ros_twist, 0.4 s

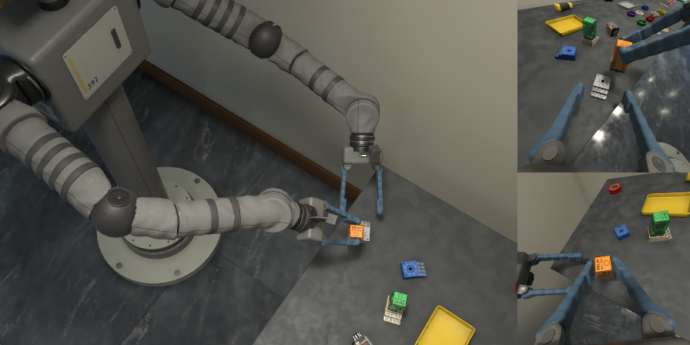R 788 35 106, 63 46 -63, 46 -87 -17, 33. L 771 126 54, 43 -70 -57, -85 -53 0, 79. Camera 891 -479 1323, -28 38 -88, 84 54 -3

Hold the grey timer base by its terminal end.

right_twist: {linear: {x: -0.023, y: 0.052, z: 0.000}, angular: {x: -0.23, y: -0.21, z: -0.13}}
right_gripper: {position: 0.000}
left_twist: {linear: {x: 0.000, y: 0.000, z: 0.000}, angular: {x: 0.00, y: 0.00, z: 0.00}}
left_gripper: {position: 0.079}
